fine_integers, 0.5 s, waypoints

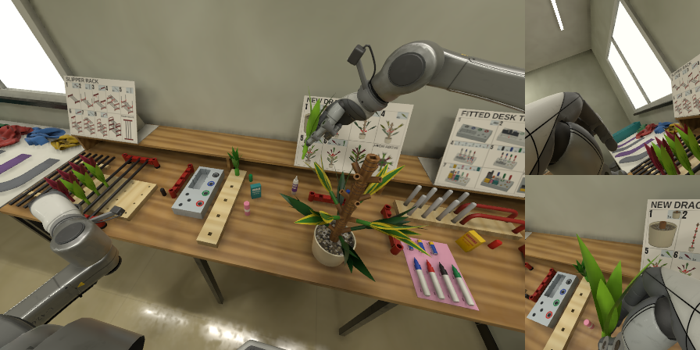R 577 -4 433, -39 58 -72, 91 11 -40, 0, tips 17 38 134, 18 59 136, 7 48 68, -11 47 60. L 353 637 261, 34 64 -68, -15 -68 -72, 14, tips 15 -29 134, 17 -72 135, 7 -47 80, -11 -44 71. Base. Camera 134 19 713, 71 16 -69, 22 -98 0
57666,-391,43303,-17008,-16686,-1787,0,1657,3832,13373,1810,5898,13568,677,4842,6773,-1069,4709,6001,35296,63736,26098,-23214,3533,-3364,1439,1501,-2877,13381,1671,-7218,13515,674,-4655,8007,-1061,-4368,7093,0,0,0

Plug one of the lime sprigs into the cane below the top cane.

60750,-11618,37956,-13834,-16106,1108,0,1718,4844,13062,1922,4838,13170,674,4787,6801,-1067,4642,6032,35311,63751,26080,-23207,3534,-3363,1348,1515,-2866,13381,1699,-7204,13534,663,-4668,8032,-1058,-4302,7045,1,-2,0
